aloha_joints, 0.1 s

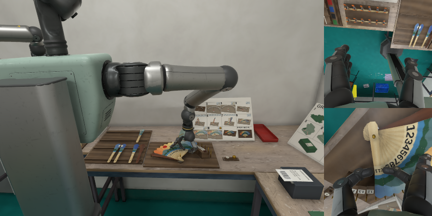R joints 83 73 -118 106 -54 -10 63, 407 -421 33, 3 4 -100, 54 84 5, 19, tips 0 -19 129, 23 97 134, 0 18 131, -23 98 132. L joints 161 55 -143 119 -84 35 -132, 418 358 416, -1 0 -100, 0 -100 0, 126, tips 0 76 145, 23 -74 147, 0 -74 147, -23 -74 147. Torso joints 825. Base. Camera -510 -392 632, 94 11 -33, 10 -99 -5
[2.803, 0.958, -2.499, 2.081, -1.458, 0.612, -2.298, 1.00, 0.000, 0.076, 0.145, 0.023, -0.074, 0.147, 0.000, -0.074, 0.147, -0.023, -0.074, 0.147, 1.452, 1.276, -2.054, 1.847, -0.950, -0.172, 1.092, 0.15, 0.000, -0.019, 0.129, 0.023, 0.097, 0.134, 0.000, 0.018, 0.131, -0.023, 0.098, 0.132, 0.825, 0.000, 0.000, 0.000]

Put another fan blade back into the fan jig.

[2.803, 0.958, -2.499, 2.081, -1.458, 0.612, -2.298, 1.00, 0.000, 0.076, 0.145, 0.023, -0.074, 0.147, 0.000, -0.074, 0.147, -0.023, -0.074, 0.147, 1.452, 1.276, -2.054, 1.846, -0.950, -0.172, 1.092, 0.16, 0.000, -0.020, 0.129, 0.023, 0.104, 0.128, 0.000, 0.018, 0.131, -0.023, 0.102, 0.129, 0.825, 0.000, 0.000, 0.000]
